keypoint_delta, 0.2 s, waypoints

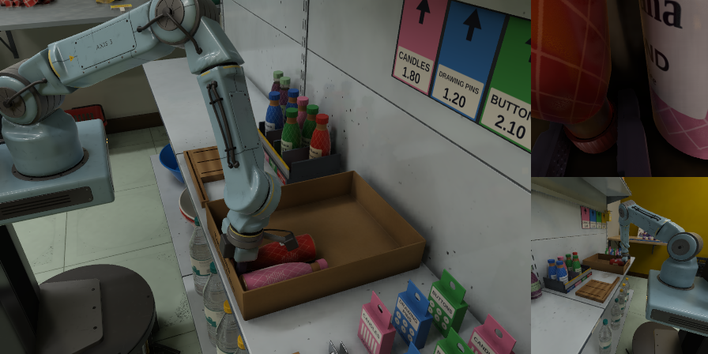R -58 617 598, -16 98 -6, 35 0 -94, 32. Camera 641, 0 54 84, 100 1 0

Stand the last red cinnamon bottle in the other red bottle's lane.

R496480499511502498507502507
